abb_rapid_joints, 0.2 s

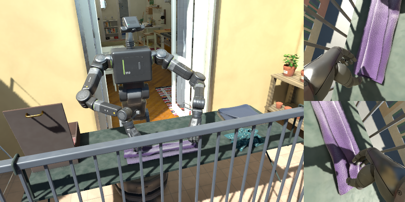R joints 57 24 -77 80 54 -62 18, 492 -64 814, -21 -16 -96, 76 60 -26, 50, tips 15 14 124, 21 79 125, 4 79 125, -12 78 122, -29 78 110. L joints 52 45 -60 75 70 -62 -20, 524 302 837, -17 20 -97, -72 64 26, 49, tips 15 -15 125, 21 -79 126, 4 -79 126, -13 -79 122, -28 -81 109. Torso joints 358. Base. Camera 1597 -143 1623, -89 16 -42, 19 98 -4
T_ROB_R: MoveAbsJ [57.3,24.3,-77.2,80.2,54.2,-62.3,17.9], vmax, fine, tool0;
T_ROB_R: g_MoveTo 50.1;
T_ROB_R: Set_thumb [15.2,13.8,124.0];
T_ROB_R: Set_index [20.7,79.2,125.0];
T_ROB_R: Set_middle [4.1,78.6,124.9];
T_ROB_R: Set_ring [-12.4,77.9,121.9];
T_ROB_R: Set_little [-28.6,77.8,109.8];
T_ROB_L: MoveAbsJ [51.8,45.3,-60.0,74.6,70.4,-62.2,-20.3], vmax, fine, tool0;
T_ROB_L: g_MoveTo 49.0;
T_ROB_L: Set_thumb [15.1,-14.6,124.6];
T_ROB_L: Set_index [20.8,-78.7,125.6];
T_ROB_L: Set_middle [4.1,-78.5,125.6];
T_ROB_L: Set_ring [-12.8,-79.2,121.7];
T_ROB_L: Set_little [-27.5,-81.2,109.0];
Set_torso [358.0];
Set_base [0.0,0.0,0.0];

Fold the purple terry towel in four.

T_ROB_R: g_MoveTo 49.2;
T_ROB_R: Set_thumb [15.2,14.8,124.0];
T_ROB_R: Set_index [20.6,79.6,124.9];
T_ROB_R: Set_middle [4.2,78.9,125.0];
T_ROB_R: Set_ring [-12.3,79.3,121.5];
T_ROB_R: Set_little [-27.2,81.1,109.1];
T_ROB_L: g_MoveTo 48.5;
T_ROB_L: Set_thumb [14.8,-15.2,124.7];
T_ROB_L: Set_index [21.3,-78.6,125.8];
T_ROB_L: Set_middle [4.1,-78.6,125.6];
T_ROB_L: Set_ring [-13.0,-79.5,122.3];
T_ROB_L: Set_little [-27.9,-81.6,108.7];
Set_base [0.0,0.2,0.0];
